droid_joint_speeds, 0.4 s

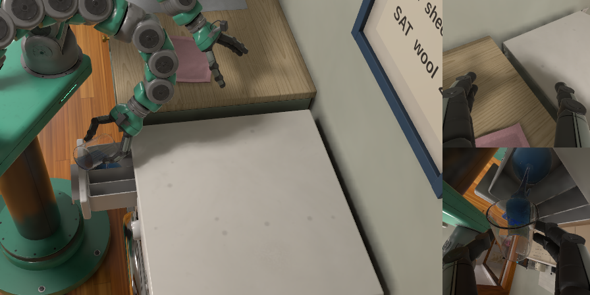R joints -12 12 -28 19 27 35 37, 374 -32 883, -42 -61 -68, 91 -27 -31, 61, tips 0 -43 146, 12 36 147, -12 35 147. L joints 24 2 19 37 27 -6 17, 586 347 969, 74 1 -67, 0 -100 -1, 126, tips 0 75 146, 12 -74 147, -12 -74 147. Camera 919 -725 2031, -18 59 -79, 91 40 9

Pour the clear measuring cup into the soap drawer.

[-0.09, 0.10, 0.08, -0.08, -0.31, 0.11, 0.35, 0.63, 0.000, 0.000, 0.000, 0.000, 0.000, 0.000, 0.000, 0.000, 0.000, 0.00, 0.00, 0.00, 0.00, 0.00, 0.00, 0.00, 0.00, 0.000, 0.000, 0.000, 0.000, 0.000, 0.000, 0.000, 0.000, 0.000]
